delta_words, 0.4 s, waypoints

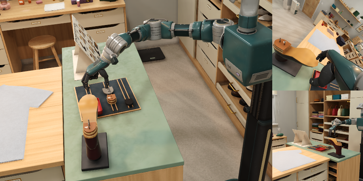R -227 856 1322, -1 100 -2, -99 -2 -12, 67, tips 15 5 124, 23 88 125, 6 88 125, -10 41 66, -22 39 59. Base. Camera 1129, -3 56 83, 100 6 0

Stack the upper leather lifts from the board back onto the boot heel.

R right 12 down 11 away 101 ccw 1 open 1t500500500i500500500m500501500r500500500l500500500
